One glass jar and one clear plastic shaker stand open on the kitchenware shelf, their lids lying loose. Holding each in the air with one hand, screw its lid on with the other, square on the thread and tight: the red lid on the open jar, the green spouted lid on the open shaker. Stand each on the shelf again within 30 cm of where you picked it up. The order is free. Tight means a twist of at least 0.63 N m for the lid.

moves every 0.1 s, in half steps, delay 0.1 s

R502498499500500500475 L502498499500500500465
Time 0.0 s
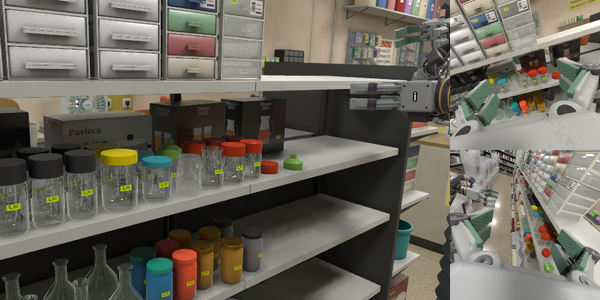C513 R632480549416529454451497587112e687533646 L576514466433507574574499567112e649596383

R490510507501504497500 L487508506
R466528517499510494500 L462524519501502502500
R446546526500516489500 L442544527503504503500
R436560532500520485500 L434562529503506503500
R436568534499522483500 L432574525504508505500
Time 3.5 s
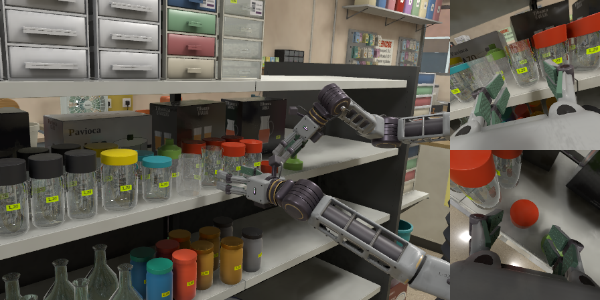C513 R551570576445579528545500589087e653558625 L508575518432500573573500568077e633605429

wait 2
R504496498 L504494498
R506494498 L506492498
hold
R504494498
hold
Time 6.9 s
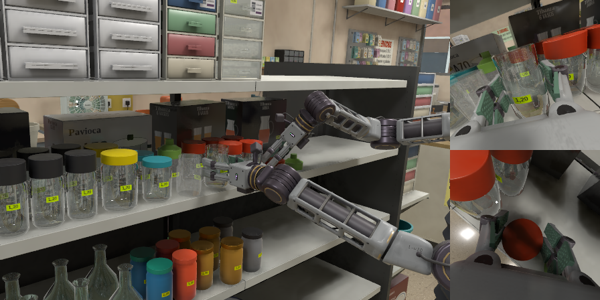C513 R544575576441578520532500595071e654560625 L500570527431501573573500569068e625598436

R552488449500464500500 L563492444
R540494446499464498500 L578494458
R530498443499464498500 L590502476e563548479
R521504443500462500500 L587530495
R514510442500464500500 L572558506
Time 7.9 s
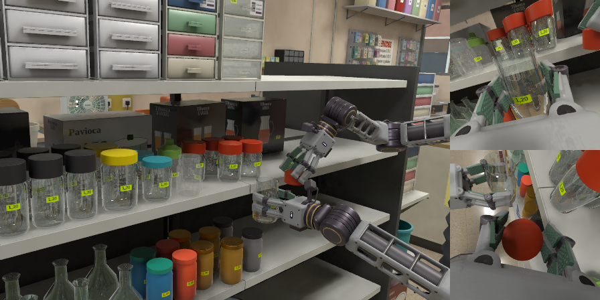C513 R554580548442579480468500595071e657563627 L534594521432500573573500568068e654617425

R501528456500468500500 L566576511
R499530457500466500500 L566576511
R498530460498466501500 L559576511
R498528460498468501500 L546564511
R497528458501468502500 L532548508
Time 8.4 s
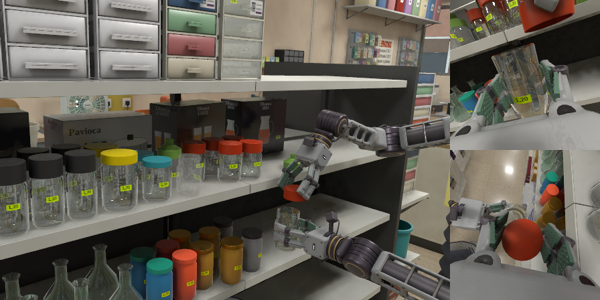C513 R553589537451579463440500580071e655567623 L550616525432500573573500568068e667620419

R497528458501468502500 L516524502
R497528458500468500500 L506504499
R496522467500474500500
R497516473500480500500
R499510478498484501500
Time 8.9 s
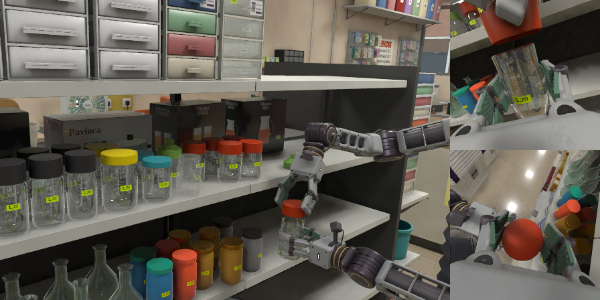C513 R551597526463579451420500560071e651570617 L552621525432500573573500568068e668620415

R500506485498488501500
R500502491500494500500
R501500493500496500500
R502500495
R503500497500498500500
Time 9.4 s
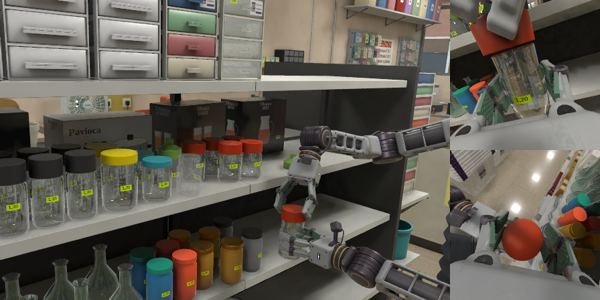C513 R551599523467578447415500553071e649571614 L552621526432500573573500568068e668620415

hold
hold
hold
R501498502
R502498504
R502498506
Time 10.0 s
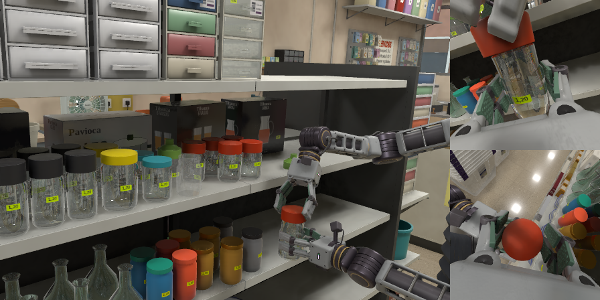C513 R551599523468579447415500553071e649571614 L552621526432500573573500568068e668620415

R503500503
R503504501
R502506499
R502508499
R504508498
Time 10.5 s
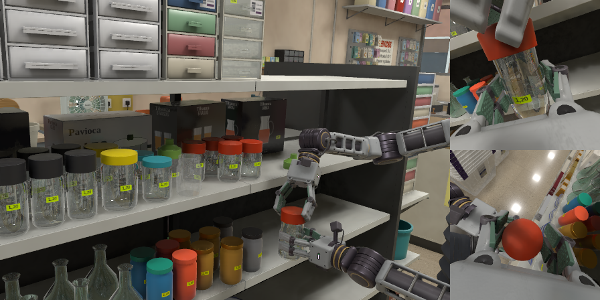C513 R551601524467579447415500553071e649572614 L552621526432500573573500568068e668620415

R504504498
hold
hold
R502514499
R502528499500500500517
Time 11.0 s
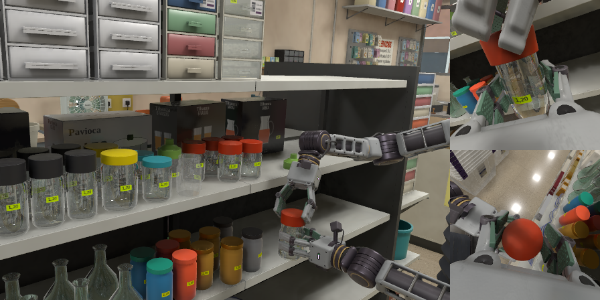C513 R551603524468579447415500553071e650573614 L552621526432500573573500568068e668620415

R504522498
hold
hold
R502496499502500499500
R503500501514500492500
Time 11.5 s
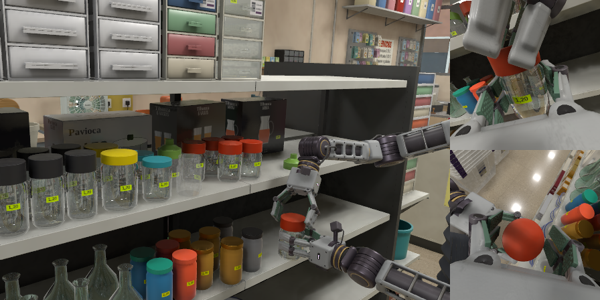C513 R551606524468579447415500553088e650574614 L552621526432500573573500568068e668620415

R504502500524500485500
R503502501530500483500
R505502502531500482500
R505502502531500480500
R505502502529500481500
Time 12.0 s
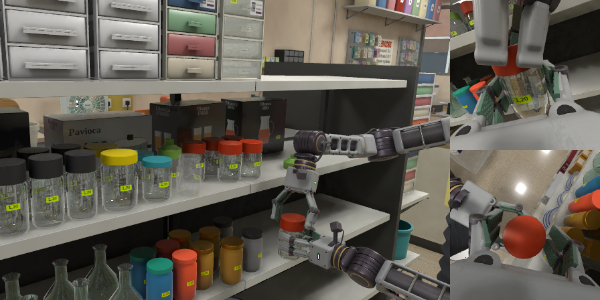C513 R551608525480592468415500553088e642568608 L552621526432500573573500568068e668620416

R505502502530498483500
R506502504531498482500
R506500504531500480500
R505500502528496484500e465466445
R504498500518466492500e474450470
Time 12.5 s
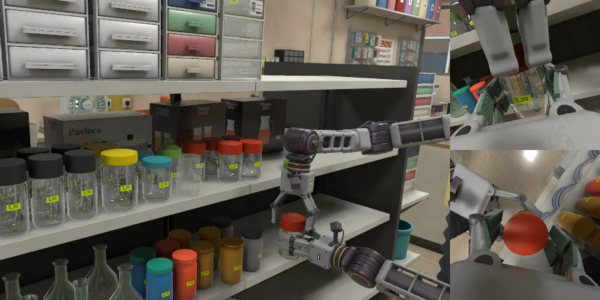C513 R552609526499600497414500552088e630558593 L552621525432500573573500568068e668619415

R503496501506434499500e484446494
R503496503500420500500
R503496503498418501500
R503498501498418501500
R502496499498418501500
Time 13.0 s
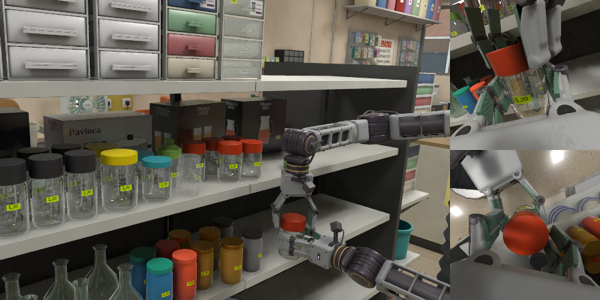C513 R552609526500600500401500483088e628550593 L552621525432500573573500568068e668620416

R502496499500418500500
R502498499501418502500
R504498498499418503500
R504496500498416501500
R503496501500418500500
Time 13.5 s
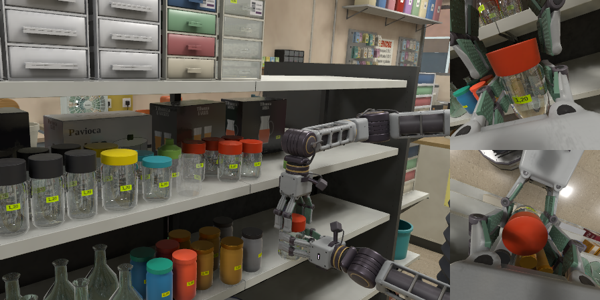C513 R552609526500600500436499423088e628549593 L552621525432500573573500568068e668620416

R503496501500418500500
R502498499500436500500
R503498501500470500500
hold
hold
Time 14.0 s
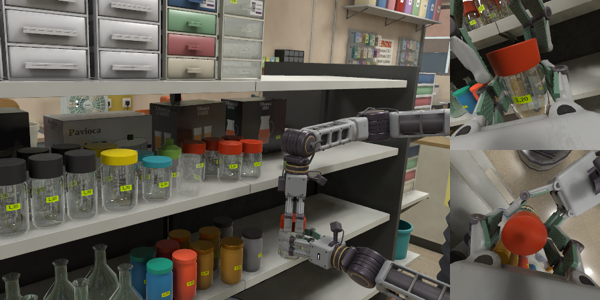C513 R552609526500600500483500401088e628548593 L552621525432500573573500568068e668620416

R502496499500500500472
hold
hold
hold
hold
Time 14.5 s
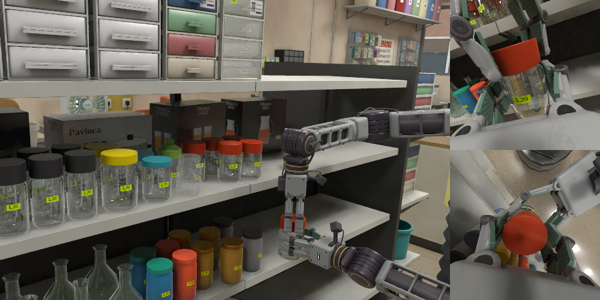C513 R552609526501600500483500401070e628548593 L552621525432500573573500568068e668620416

hold
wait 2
R503498501501536502500
R503498501501570502500
R502498499500580500500
R503498501500580500500
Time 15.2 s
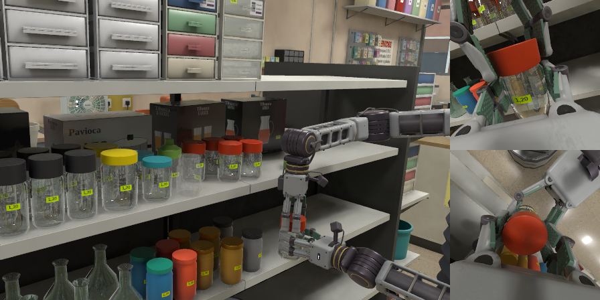C513 R552609526500600500452500412070e628548593 L552621525432500573573500568068e667620415

R503498501500582500500
R503498501500582500500
R503498501502582499500
R503498501502582499500
R504498500502580499500
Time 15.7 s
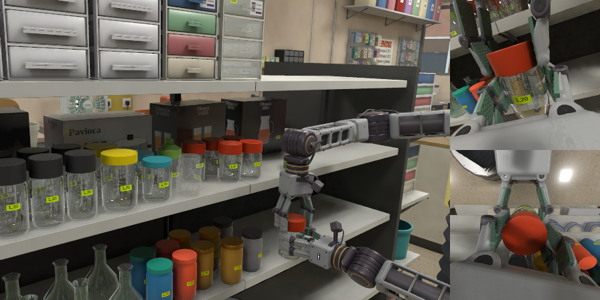C513 R552609526500600500404500471070e628550593 L552621526432500573573500568068e668620416

R504498500502582499500
R504498500501582497500e500516491
R503498501501582497500
R504498500501582497500
R504496500501580497500
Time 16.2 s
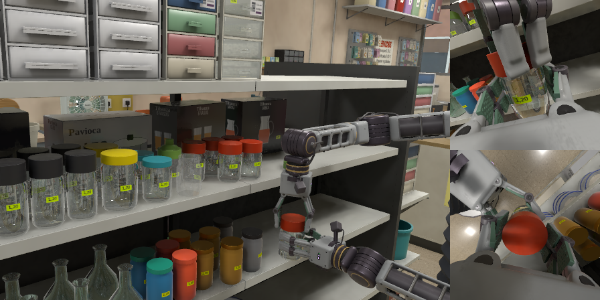C513 R552610526499600500408499539070e629552593 L552621526432501573573499568068e668620416

R504496500501580497500
R504498500501582497500
R506498499498582496500
R506498499498582496500
R506496499500580496500e499514487
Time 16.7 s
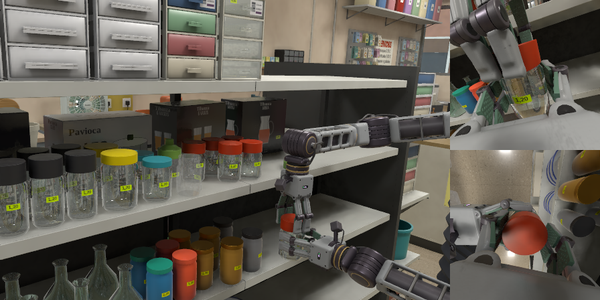C513 R552610526498600500469500595070e629554593 L553621525432501573573500568068e668620416

R506496499500580496500
R506498499498582496500
R506498498498582496500
R506496498498580496500
R506496498498580496500
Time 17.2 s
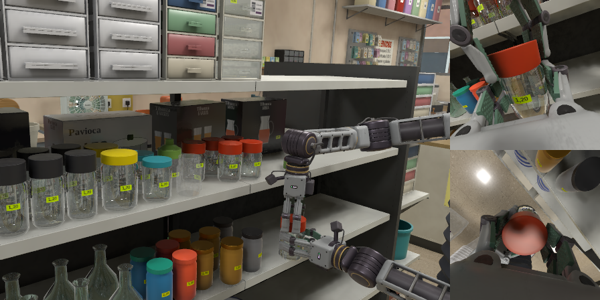C513 R552610526499600501544500590070e629557592 L552621525432501573573500568068e668620416

R506496498499582498500
R506496498499582498500
R506498498497580499500
R506498498497580497500
R504496498497582497500
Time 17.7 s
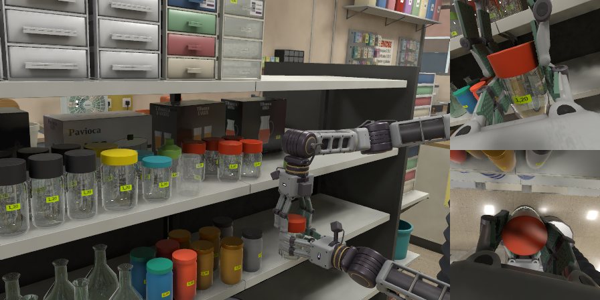C513 R552610526499600501591501541070e630559591 L552621525432501573573500568068e668620416

R504496498499580498500
R506496498499578498500
R503498497497564499500
R504498498497536499500
R499496498
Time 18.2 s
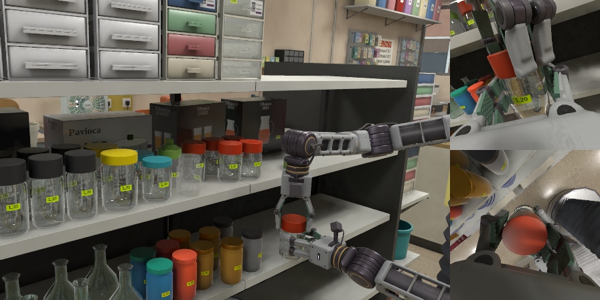C513 R553610526500600500597500476070e630561590 L553621525435501576576499565068e660615407

hold
hold
R502494504501516502520
R502494504
hold
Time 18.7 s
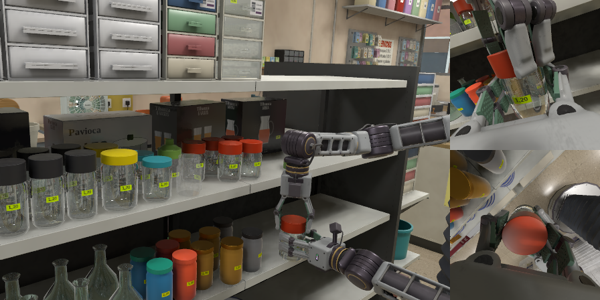C513 R552610526500600499596500473076e630561590 L552621524434501576576502565068e664618412

hold
R503484501500504500493
R503454501502500499500
R507432510504494500500
R516438528509480505500
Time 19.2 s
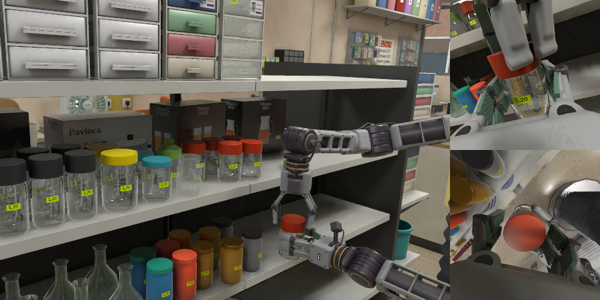C513 R552604527500600501595501469083e630558591 L552621525432500573573500568068e668620416

R524456544514470507500
R527468552514466507500
R524470551514466507500
R522470551516466506500
R520470550516466506500 L495486498
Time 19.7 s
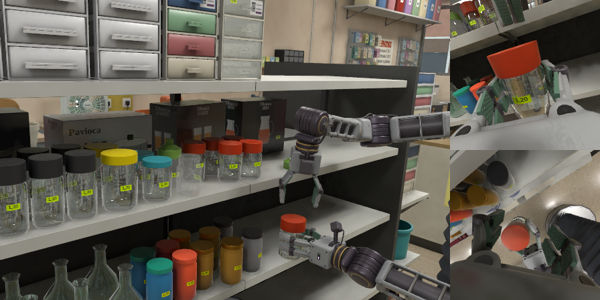C513 R558593539491599512600509498083e634553604 L552621526432500573573500568068e668620415

R518470551516466506500 L482460493
R518470551516466506500 L466434491
R519470553514466507500 L452420490
R517470554514466507500 L443414490e455492526
R516472552516468506500 L439414490e444484522
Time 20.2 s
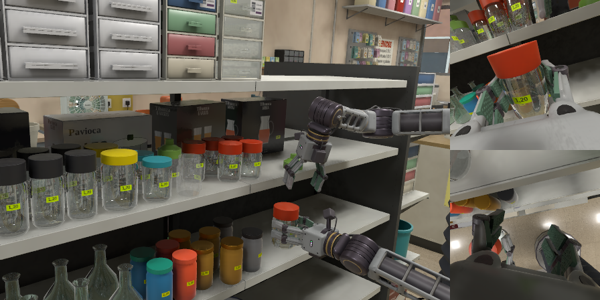C513 R562586553479596521594514532083e642547617 L543607523432500573573500568068e662619421

R515472550516468506500 L439414485
R517470549514466507500 L445410484
R518470551514466507500 L452408484
R518470551517466508500 L453406483
R518470551517468508500 L450408485
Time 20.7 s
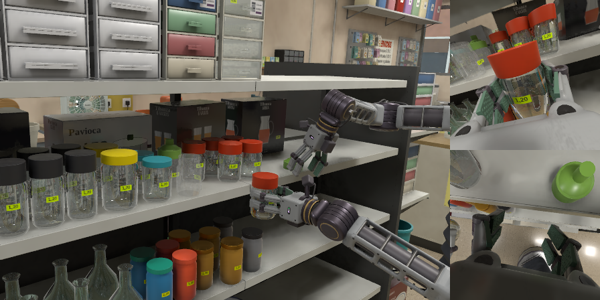C513 R566580566467591525580514559083e651544627 L529586520432500573573500568068e651615426

R518472551514468507500 L439420490
R518472551514466507500 L428440499
R518472551516466506500 L418474512
R517470549516466506500 L423498525
R515470550514466507500 L440502537
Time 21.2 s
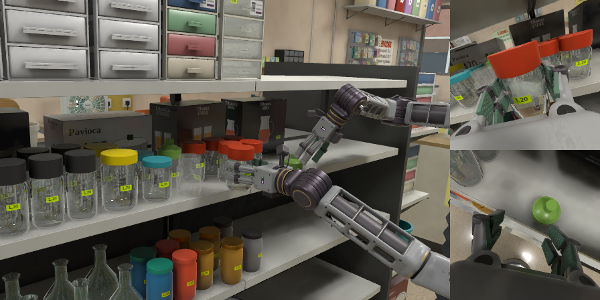C513 R570572582451584524553507584083e670540640 L508569520432500573573500568068e630602432

R516472547514470507500 L456500543
R516476537511476506500 L466498541
R510482524506484504500 L470500532
R504490509503492503500 L475504528
L480508520
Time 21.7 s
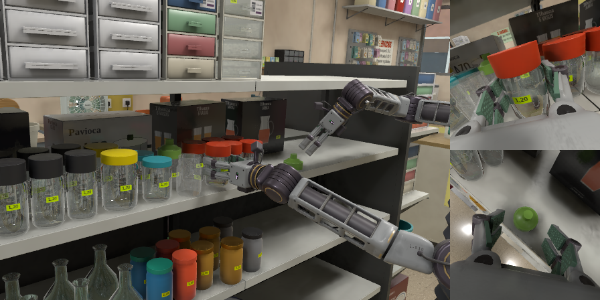C513 R573567593442579520533501594083e682538645 L497569530432500573573500568068e622594440

L491512510
L501512502
L506506498
hold
hold
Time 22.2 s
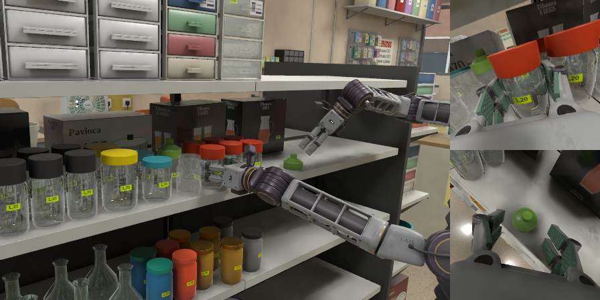C513 R573567593441579520532500595083e683538645 L494572533432500573573500568068e621592443

hold
hold
hold
R500498496
hold
hold
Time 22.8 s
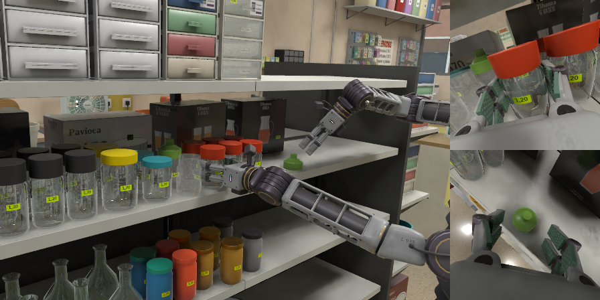C513 R573567593441579520532500595083e683538645 L494572533432500573573500568068e621592443

hold
L504500498500500500510
L504500498500500500506
L503496497
hold
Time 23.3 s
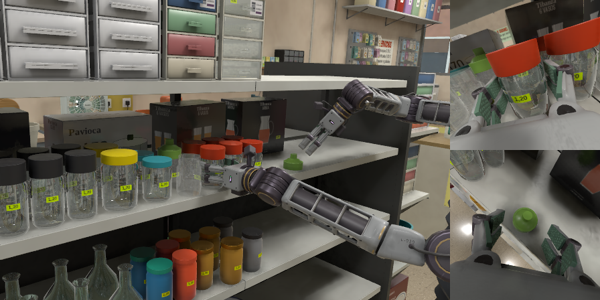C513 R573567593441579520532500595083e683538645 L494573534432500573573500568074e621592443

R503496497 L509494492
L522494480
L534496463
L545494452
L548494444
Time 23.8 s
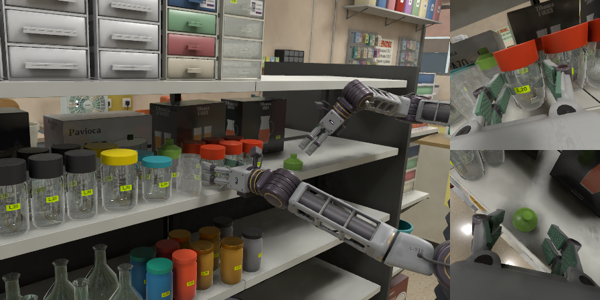C513 R573567593441579520532500595083e683538645 L499573528432501573573500568074e623596439

L541492434
L524494429
L499496426e505502461
L473498429
L456500438
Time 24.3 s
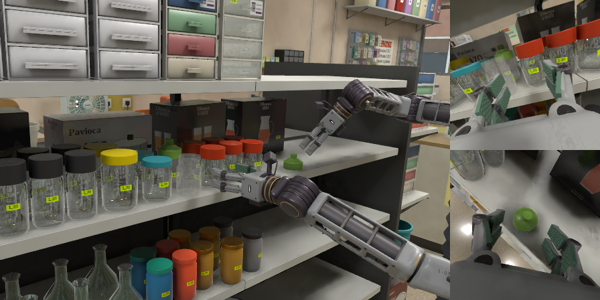C513 R573567592441579520532500595083e683538645 L503573509432501573573500568074e630601424

L451498447
L464498463
L482498478
L492496486
L497496493
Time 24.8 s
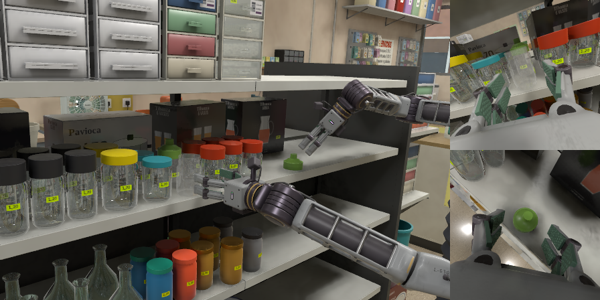C513 R573567592441579520532500595083e683538645 L494573500432500573573500568074e626597422

hold
hold
R485510505500500500496 L483498512
R468522512 L465498526
R463528514 L465498530
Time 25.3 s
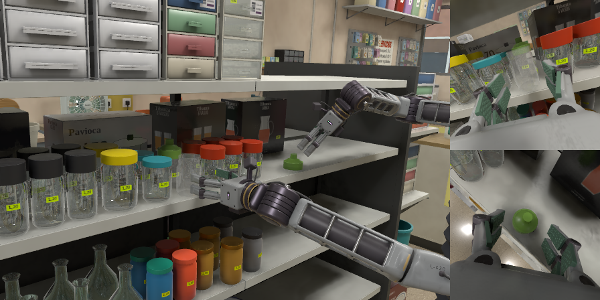C513 R571568593441579520532500595079e682539645 L491573502432500573573500568074e624596424

R468524512 L473498527
R479518507500500500500 L479496522
R488516503 L483496521
R489516500 L483496521
R487516501 L482496523
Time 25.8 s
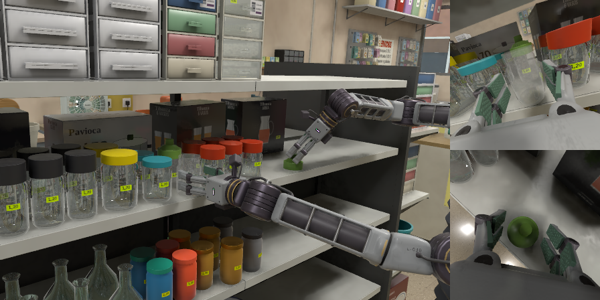C513 R563575596442579520532500595079e678541643 L483573509432500573573500568074e618590433

R486516504 L480498524
R488516503 L481498521
R494508501 L492494512
hold
L505496496
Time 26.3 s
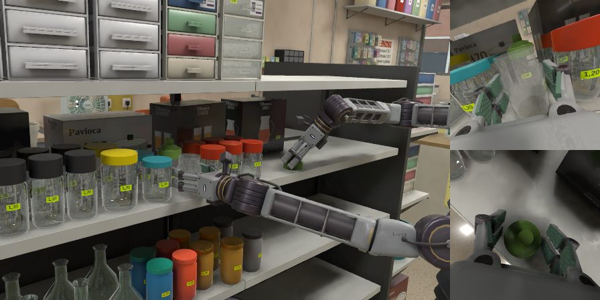C513 R560580597442579520532500595079e676543643 L478573515432500573573500568074e614584441

R505494496500500500477 L504496494500500500486
hold
hold
L504498498500500500493
hold
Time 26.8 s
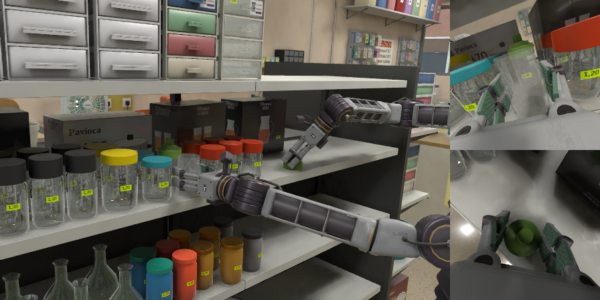C513 R560579597442579520532500595067e676543643 L478573514432500573573500568064e614583441

hold
R504482485501496502500 L513488485500500500504
R504468470501490502500 L523478473
R506468447500478500500 L536476456
R505476430500470500500e482492493 L548488449e528538453
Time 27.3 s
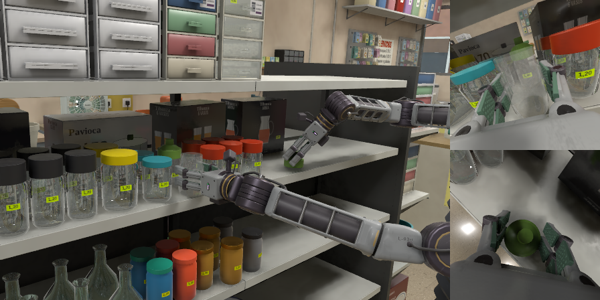C513 R560576593440579517527500596066e676542642 L481571511432500573573500568064e615586437

R503482422500466500500 L564500446e540550448
R503490420500464500500 L575510452e551552443
R503498420500464500500 L586530476e559552455
R501502421500464500500 L589548505
R502510425498464501500 L589560525
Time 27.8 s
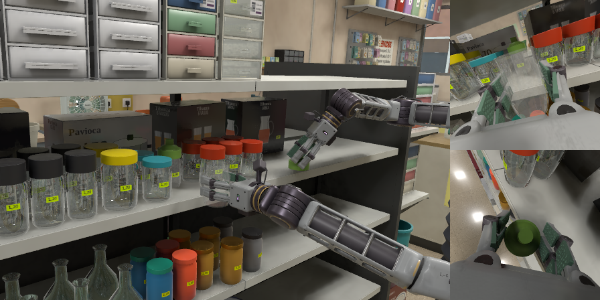C513 R561574572439579497495499600066e672541641 L500576501432501573573500568064e628599421

R501516428498464501500 L587562534
R497522432500464500500 L583562540
R494524435500466500500 L582562543
R492524440498468501500 L579564542
R491526445498468501500 L581564541
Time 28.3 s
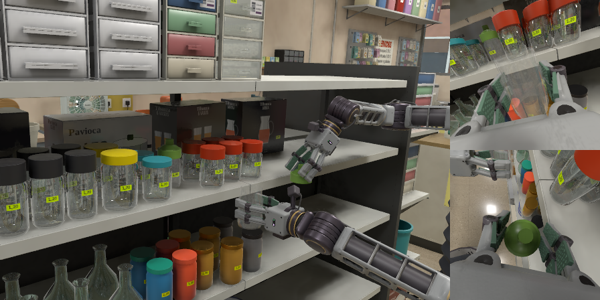C513 R559580553443579477462500593066e665545637 L522594512432500573573500568064e646612419

R490528446498466501500 L584562538
R488530448500466500500 L583562536
R486530447500468500500 L583562536
R486530447499468503500e467512473 L579558537
R487530449499468503500e465514469 L566548530
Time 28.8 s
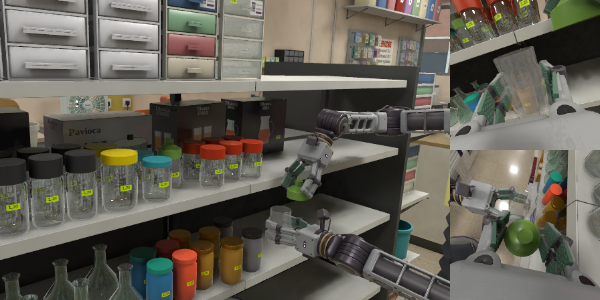C513 R555589539454579460435500576066e657549631 L544613522432500573573500568064e664620421

R487530451500468500500 L547536523
R490526456500474500500 L525518513
R492520466500480500500
R496512476501486502500
R498508481499488503500
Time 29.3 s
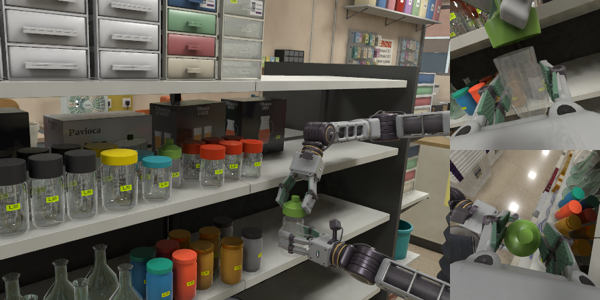C513 R552597527465579449418500557066e649554622 L552620527432500573573500568064e670621421

R501504487498492501500
R500502491500496500500
hold
R501498497
R501498497500498500500
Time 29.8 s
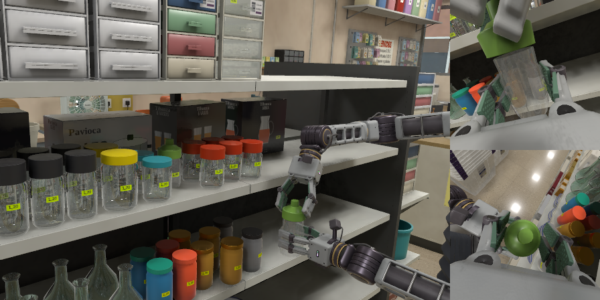C513 R551598525467579448415500553066e647555621 L552620527432500573573500568064e670621421

hold
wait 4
R504496500
hold
R503496501
hold
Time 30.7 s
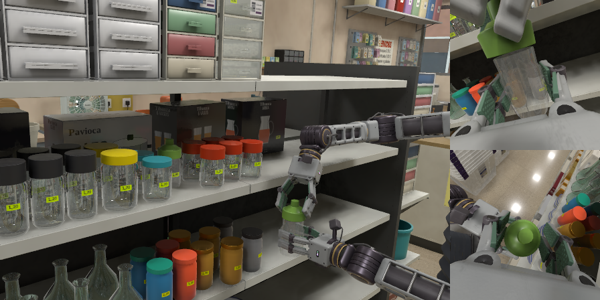C513 R552598525467579448415500553066e647555621 L552620527432500573573500568064e670621421

hold
R502498499
R501500502
R501504502
R503508501
R502508499
